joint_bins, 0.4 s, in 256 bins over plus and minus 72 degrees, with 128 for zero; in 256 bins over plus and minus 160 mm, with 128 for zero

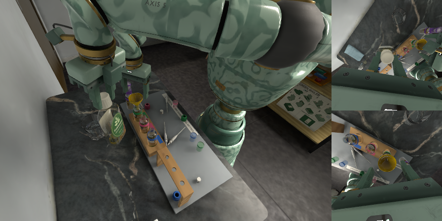R joints 77 21 -71 90 115 -125 66, 505 -85 190, 0 0 -100, 66 -75 0, 74. L joints 110 4 -100 48 137 -101 16, 627 47 319, 9 -8 -99, -85 -53 -3, 33. Torso joints 322. Base. Camera 645 370 607, -35 -57 -74, -88 47 6

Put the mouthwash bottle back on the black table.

128 128 128 128 128 128 128 173 121 124 123 120 118 142 147 55 128 128 128 128
